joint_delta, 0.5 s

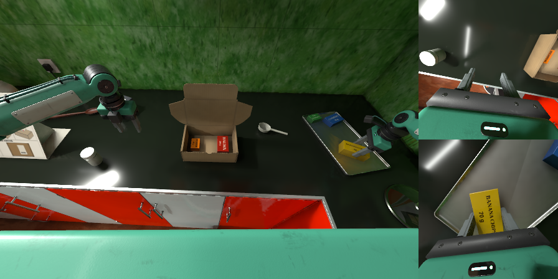R joints 58 73 -75 61 103 -68 -80, 547 -691 38, 11 18 -98, 89 -46 1, 58. L joints 79 59 -81 110 84 -92 51, 546 307 189, 0 0 -100, 0 -100 0, 60. Torso joints 708. Base. Head 0 52. Camera 130 -2 652, 61 0 -79, -1 -100 0

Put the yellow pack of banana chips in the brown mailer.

R511509505514490486511496 L500501500501500500500500 B500500500
